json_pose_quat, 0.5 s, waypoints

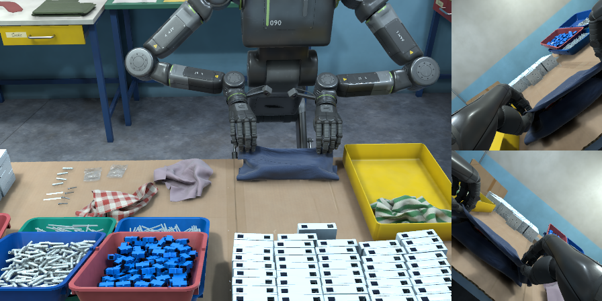R 371 -136 66, 51 7 -86, 85 12 52, 0, tips 15 43 123, 21 54 125, 4 53 124, -13 49 122, -27 52 109. L 391 67 66, 52 -7 -85, -84 12 -52, 0, tips 16 -46 121, 21 -59 125, 4 -57 124, -12 -55 122, -28 -57 109. Base. Camera 1562 -225 808, -85 1 -53, 2 100 -1
{"right": {"position": [0.371, -0.136, 0.066], "rotation": [0.174, 0.632, 0.728, 0.203], "gripper": 0.000, "thumb": [0.015, 0.043, 0.123], "index": [0.021, 0.054, 0.125], "middle": [0.004, 0.053, 0.124], "ring": [-0.013, 0.049, 0.122], "little": [-0.027, 0.052, 0.109]}, "left": {"position": [0.391, 0.067, 0.066], "rotation": [0.178, -0.631, 0.726, -0.205], "gripper": 0.000, "thumb": [0.016, -0.046, 0.121], "index": [0.021, -0.059, 0.125], "middle": [0.004, -0.057, 0.124], "ring": [-0.012, -0.055, 0.122], "little": [-0.028, -0.057, 0.109]}, "base": [0.000, 0.000, 0.000]}

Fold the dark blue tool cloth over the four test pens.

{"right": {"position": [0.365, -0.136, 0.046], "rotation": [0.179, 0.631, 0.725, 0.213], "thumb": [0.017, 0.057, 0.118], "index": [0.020, 0.044, 0.121], "middle": [0.005, 0.051, 0.123]}, "left": {"position": [0.386, 0.067, 0.052], "rotation": [0.181, -0.630, 0.724, -0.213], "thumb": [0.016, -0.053, 0.118], "index": [0.020, -0.050, 0.122], "little": [-0.027, -0.058, 0.109]}}
